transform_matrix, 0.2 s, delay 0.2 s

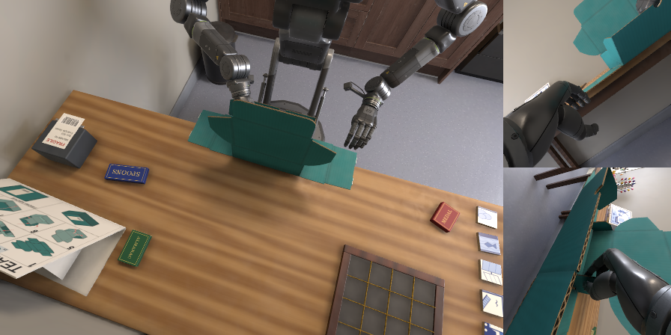R 443 -95 855, 67 -17 -73, 27 96 3, 0, tips 10 41 122, 17 53 124, 7 45 63, -10 43 56, -22 42 51. L 309 250 789, 69 -14 -71, -70 14 -70, 47, tips 15 -16 125, 21 -78 126, 4 -78 126, -13 -78 122, -28 -81 110. Base. Camera 852 40 1590, -40 -10 -91, -28 96 1
right matrix: -0.696 0.270 0.665 0.443 0.214 0.962 -0.167 -0.095 -0.686 0.026 -0.728 0.855; gripper: 0.000; thumb: 0.010 0.041 0.122; index: 0.017 0.053 0.124; middle: 0.007 0.045 0.063; ring: -0.010 0.043 0.056; little: -0.022 0.042 0.051
left matrix: -0.193 -0.700 0.687 0.309 -0.981 0.137 -0.136 0.250 0.002 -0.701 -0.713 0.789; gripper: 0.047; thumb: 0.015 -0.016 0.125; index: 0.021 -0.078 0.126; middle: 0.004 -0.078 0.126; ring: -0.013 -0.078 0.122; little: -0.028 -0.081 0.110
base: 0.000 0.000 0.000

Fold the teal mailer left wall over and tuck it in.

right matrix: -0.705 0.269 0.656 0.442 0.210 0.963 -0.169 -0.095 -0.677 0.019 -0.735 0.846; thumb: 0.019 0.070 0.107; index: 0.023 0.024 0.107; little: -0.021 0.041 0.052
left matrix: -0.194 -0.694 0.693 0.341 -0.981 0.135 -0.140 0.251 0.004 -0.707 -0.707 0.751; gripper: 0.091; thumb: 0.015 0.007 0.125; index: 0.021 -0.099 0.125; middle: 0.004 -0.101 0.126; ring: -0.013 -0.101 0.122; little: -0.028 -0.098 0.106
